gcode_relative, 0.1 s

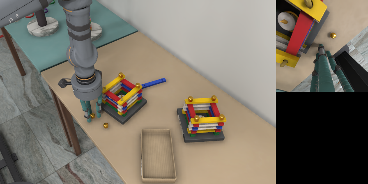R 497 -54 17, 0 0 -100, -8 -100 0, 33. Camera 256 -592 760, 45 51 -73, 78 -63 4

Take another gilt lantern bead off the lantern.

G91 G1 X0.8 Y0.0 Z13.5
